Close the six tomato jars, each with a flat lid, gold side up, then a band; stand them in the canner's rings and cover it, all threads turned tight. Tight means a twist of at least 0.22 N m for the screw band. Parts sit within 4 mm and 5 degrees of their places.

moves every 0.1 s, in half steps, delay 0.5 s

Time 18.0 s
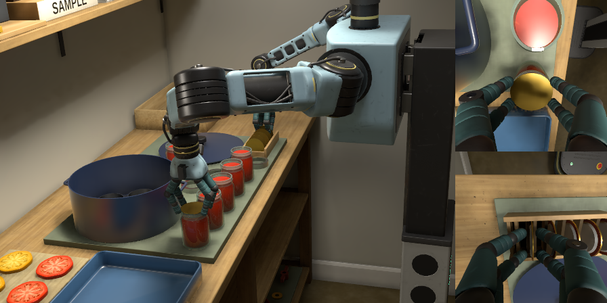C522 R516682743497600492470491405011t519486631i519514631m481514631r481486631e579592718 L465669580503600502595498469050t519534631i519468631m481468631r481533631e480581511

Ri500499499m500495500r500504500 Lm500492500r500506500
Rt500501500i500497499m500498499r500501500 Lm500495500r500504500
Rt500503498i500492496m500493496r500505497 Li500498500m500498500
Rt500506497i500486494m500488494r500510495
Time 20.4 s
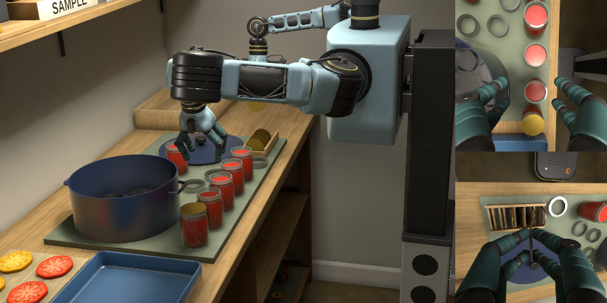C522 R508648724491596474471472409000t519492630i519507631m481507631r481492630e586586718 L473645615511595530595499469065t519541631i519460631m481459631r481540631e476576525

R456492374460500511500 L534478626537498491500e502538577
R468494408471500508500 L525484590528500493500e505528557
R484496444 L516492549e504516530
Le502510512
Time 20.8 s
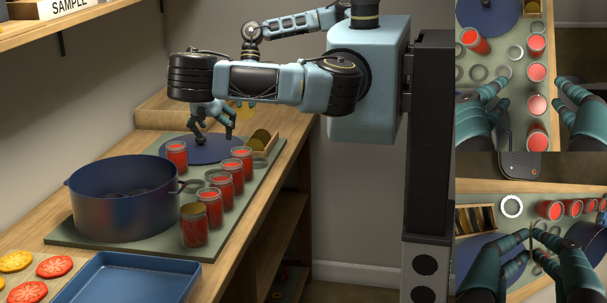C522 R497646695483583448475445421000t519492630i519507631m481507631r481492630e582587718 L481639645518582554595499469065t519541631i519460631m481459631r481540631e474580540

hold
hold
L502498499
hold
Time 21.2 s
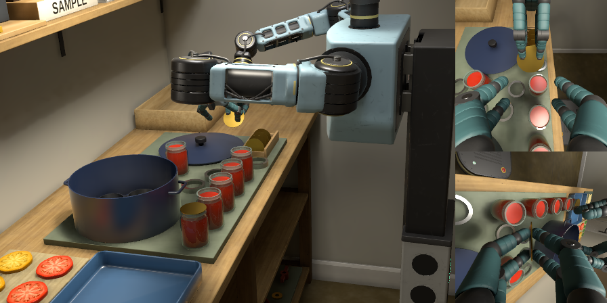C522 R491645679479573434478431431000t519492630i519507631m481507631r481492630e577588717 L486636662522573565595500469065t519541631i519460631m481459631r481540631e475585550

hold
R500500497
R500500497
hold
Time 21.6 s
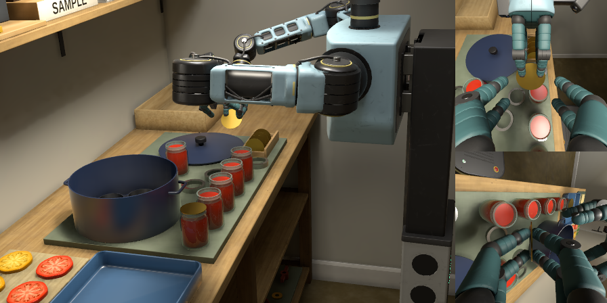C522 R491644677479571433478430433000t519492630i519507631m481507631r481492630e577588717 L486636663522571567595500469065t519541631i519460631m481459631r481540631e475585550

hold
L506518511503500500500
L510536528504500499500
L515550542
R502498499 L516550546
L515542539
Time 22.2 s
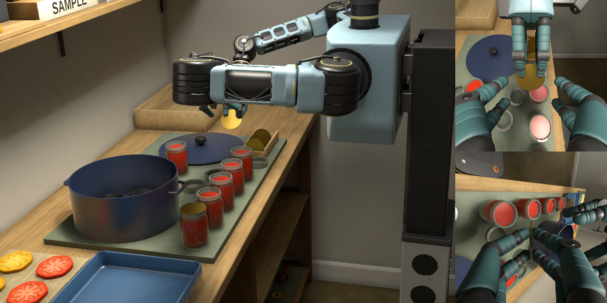C522 R491645677479571433478430433000t519492630i519507631m481507631r481492630e577588717 L486636663522571567595500469065t519541631i519460631m481459631r481540631e475585550

L511530527
L507516515
hold
L502502499
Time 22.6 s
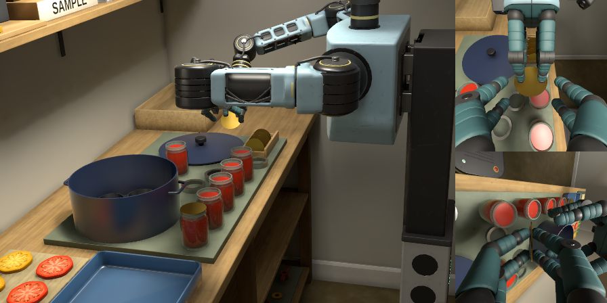C522 R491645677479571433478430433000t519492630i519507631m481507631r481492630e577588717 L488643669522570568595500469065t519541631i519460631m481459631r481540631e476590556

hold
hold
hold
Lt500495500i500505500m500505500r500495500
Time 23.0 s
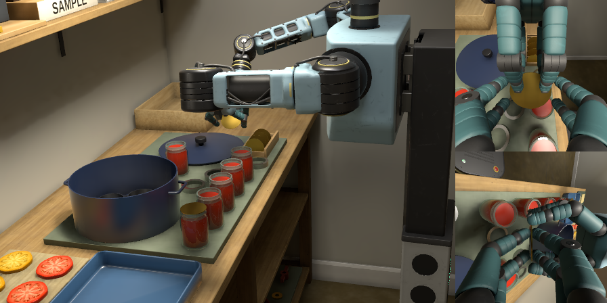C522 R491645677479571433478430433000t519492630i519507631m481507631r481492630e577588717 L489647673522570568595500469065t519541631i519460631m481459631r481540631e477592560

L502496499
Lm500505500
Lt500495500i500505500m500505500r500495500
Lt500495500i500505500m500505500r500495500
Lt500499500i500501500m500501500r500499500
Lt500498500i500504500m500504500r500496500
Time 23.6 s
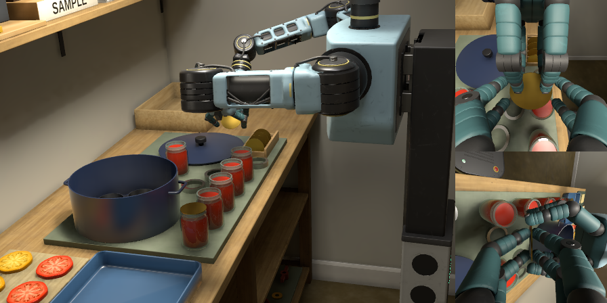C522 R491645677479571433478430433000t519492630i519507631m481507631r481492630e577588717 L489647673522570568595500469061t519539631i519461631m481461631r481539631e477592560

hold
Lt500497499
Lr500496499
hold
